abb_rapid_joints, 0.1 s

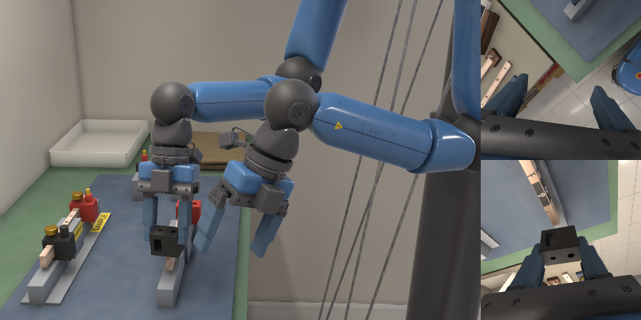R joints -31 17 82 10 -84 -34, 502 80 141, 12 28 -95, -90 43 1, 50. L joints 0 -15 125 0 -88 107, 416 217 189, 38 0 -93, -88 -30 -36, 94. Torso joints 817. Base. Camera 562 908 597, -21 -91 -36, -98 22 0
T_ROB_R: MoveAbsJ [-30.6,16.8,81.5,10.3,-84.3,-33.7], vmax, fine, tool0;
T_ROB_R: g_MoveTo 49.5;
T_ROB_L: MoveAbsJ [0.3,-15.0,125.2,0.2,-88.1,107.3], vmax, fine, tool0;
T_ROB_L: g_MoveTo 94.0;
Set_torso [817.0];
Set_base [0.0,0.0,0.0];

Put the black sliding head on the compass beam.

T_ROB_R: MoveAbsJ [-31.2,17.1,77.6,13.1,-80.3,-43.4], vmax, fine, tool0;
T_ROB_R: g_MoveTo 39.6;
